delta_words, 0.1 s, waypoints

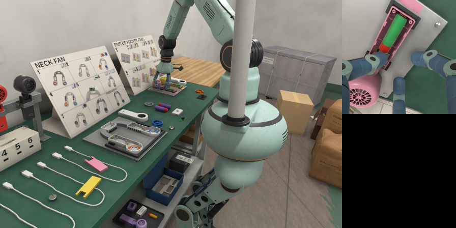R -2 477 1329, 0 100 1, -42 0 -91, 37, tips 0 -26 146, 23 13 146, -23 13 146. Base. Camera 1315, 4 44 90, 100 -8 0

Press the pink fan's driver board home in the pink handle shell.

R right 1 down 2 ccw 2 open 3t500497501i502501501m498501501 B500500500
